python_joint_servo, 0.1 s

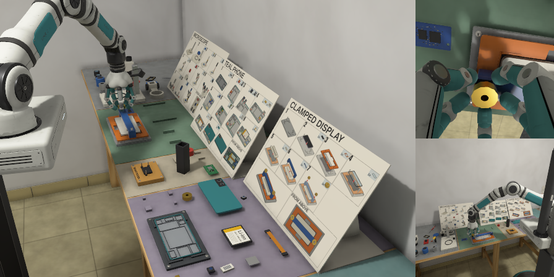R joints -67 57 71 1 51 -167, 312 619 66, 0 0 -100, -58 -81 0, 37, tips 0 -27 147, 25 -8 147, 15 21 146, -16 22 146, -25 -8 146. Torso joints 680. Base. Camera 369 -1043 747, 16 88 -46, 98 -18 -1
arm.servo_j([-1.172, 1.002, 1.244, 0.009, 0.884, -2.923])
arm.gripper.move(0.037)
arm.move_thumb(0.000, -0.027, 0.147)
arm.move_index(0.025, -0.008, 0.147)
arm.move_middle(0.015, 0.021, 0.146)
arm.move_ring(-0.016, 0.022, 0.146)
arm.move_little(-0.025, -0.008, 0.146)
torso.move(0.680)
base.move(0.000, 0.000, 0.000)

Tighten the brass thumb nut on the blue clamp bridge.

arm.servo_j([-1.172, 1.002, 1.244, 0.009, 0.883, -2.919])
arm.gripper.move(0.035)
arm.move_thumb(0.000, -0.024, 0.147)
arm.move_index(0.022, -0.007, 0.147)
arm.move_middle(0.014, 0.020, 0.146)
arm.move_ring(-0.015, 0.020, 0.146)
arm.move_little(-0.023, -0.008, 0.146)
